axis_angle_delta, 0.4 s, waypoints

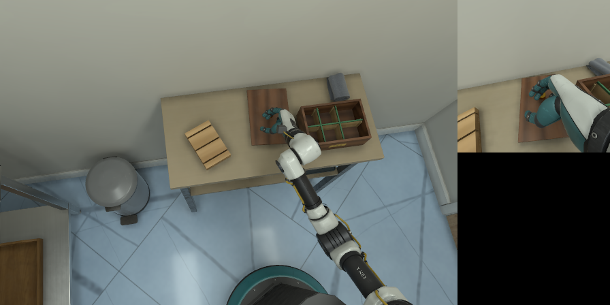R 685 -354 927, 56 37 -74, 56 -83 0, 33, tips 15 23 124, 24 71 126, 6 71 125, -10 40 66, -21 39 60. Base. Camera 411 67 2083, 22 -21 -95, -62 -78 3

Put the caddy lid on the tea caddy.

position: 1.1 -3.1 -0.2; rotation: 0.01 0.01 -1.00 29.4; gripper: 3.3; thumb: 0.0 0.0 0.0; index: -0.1 0.0 0.0; middle: -0.1 0.0 0.0; ring: 0.0 0.0 0.0; little: 0.0 0.0 0.0
base: 0.0 0.0 0.0
